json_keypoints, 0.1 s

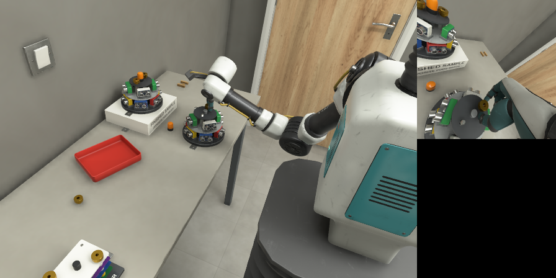R 471 -456 119, 0 0 -100, 48 -88 0, 15, tips 15 26 124, 15 68 125, 7 44 64, -10 42 57, -22 41 52. Base. Camera 148 464 737, 25 -74 -63, -92 -38 7
{"arm": {"points": [471.2, -456.4, 239.0, 463.1, -440.5, 119.0, 479.7, -471.2, 118.9], "thumb": [14.6, 26.2, 123.9], "index": [15.3, 67.9, 125.4], "middle": [6.7, 44.2, 63.8], "ring": [-9.5, 41.5, 56.7], "little": [-21.9, 41.2, 51.7]}, "base": [0.0, 0.0, 0.000]}

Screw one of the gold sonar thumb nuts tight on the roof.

{"arm": {"points": [473.8, -455.6, 238.0, 457.4, -444.2, 118.0, 490.6, -467.5, 118.1], "thumb": [14.8, 22.1, 124.7], "index": [15.2, 72.4, 125.4], "middle": [6.7, 42.8, 70.1], "ring": [-9.5, 40.5, 63.7], "little": [-21.0, 39.2, 57.7]}}
